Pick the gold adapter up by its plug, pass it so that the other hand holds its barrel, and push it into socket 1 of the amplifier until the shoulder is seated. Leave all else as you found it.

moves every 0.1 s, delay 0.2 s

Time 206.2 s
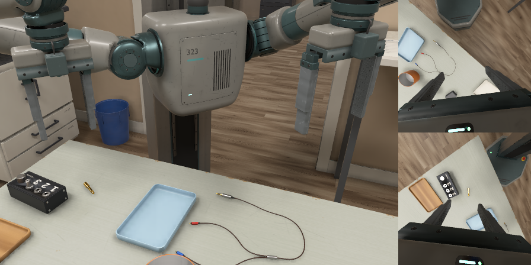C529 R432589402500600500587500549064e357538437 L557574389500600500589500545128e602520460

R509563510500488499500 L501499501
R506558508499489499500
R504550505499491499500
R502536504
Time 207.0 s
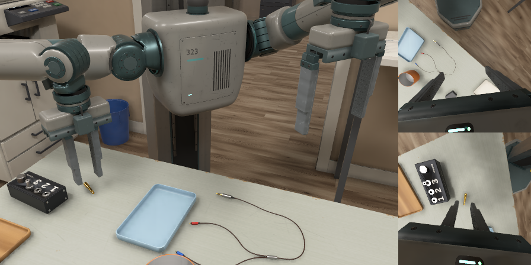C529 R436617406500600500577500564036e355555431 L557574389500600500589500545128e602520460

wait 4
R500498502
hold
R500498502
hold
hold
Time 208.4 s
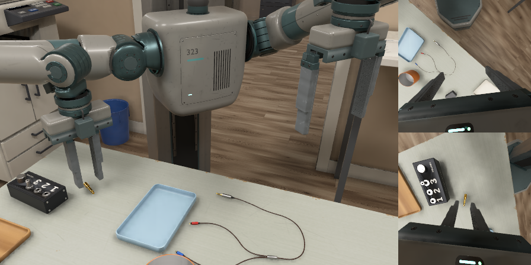C529 R436621406500600500577500564036e355558431 L557574389500600500589500545128e602520460

R500512502
hold
R500503501
hold
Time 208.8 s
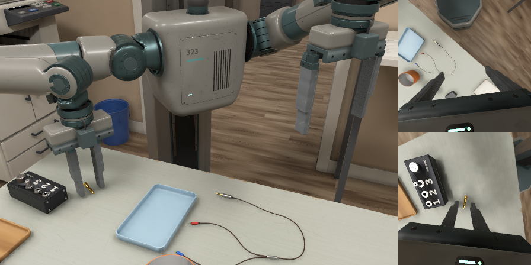C529 R436626406500600500577500564036e354562431 L557574389500600500589500545128e602520460

R500499501500500500464
hold
hold
hold
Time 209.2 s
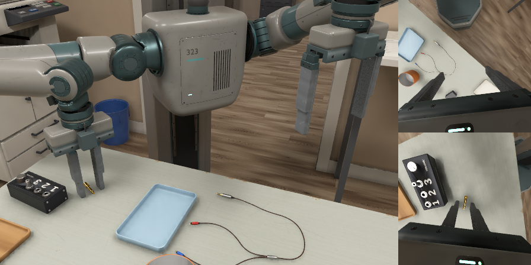C529 R436626406500600500577500564005e354562431 L557574389500600500589500545128e602520460

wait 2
R500488501502501500500 L480503502501497507488
R501478500505504500500 L460508503502494514475
R502472499510508499500 L442511504504492521500
R504472499515512498500 L435512504504491524463e500524486
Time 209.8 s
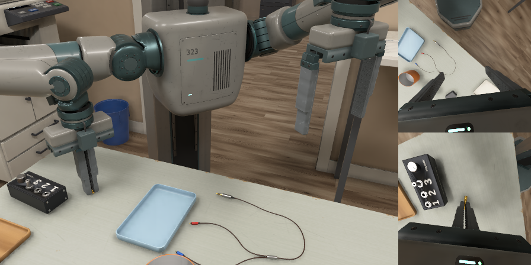C529 R436623406500600501578499563005e355559431 L553575389495600501588504547128e602522459

R506474497518515497500 L432512504505490525500e500526486
R507475495520516497500 L431511503505490525486e501527487
R508476493521517498500 L431511503505490525500e501530486
R509478491521517498500 L430510503504490526487e503533487
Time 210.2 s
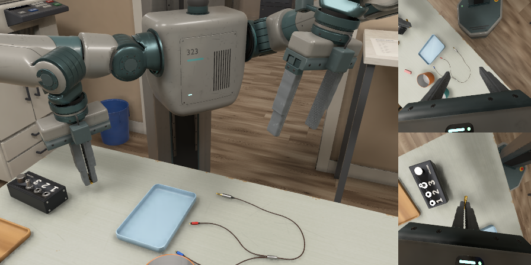C529 R437616404504598519586487550005e358547430 L533579390470595504579522556078e602529455

R511479489521517497500 L431510503504490526500e503536487
R511481488520517497500 L431510503505490526487e503539487
R512482486520517497500 L431509502505490526500e501542486
R512483485520517498500 L431509501505490526488e499543486
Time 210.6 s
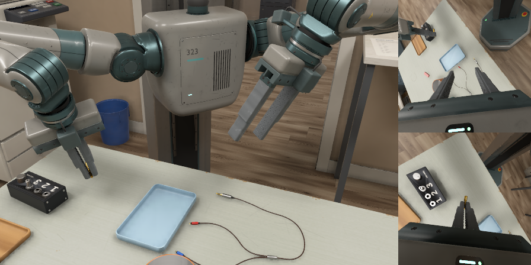C529 R440609401512591539592476529005e364538426 L511583390446584504565538566052e603539451

R513485484521517498500 L432508501504490526500e498544487
R513486483521517497500 L433508501504490526489e497546488
R513487483521517497500 L433507500504489526500e493548487
R513488482521517497500 L433507500504489526500e490552487
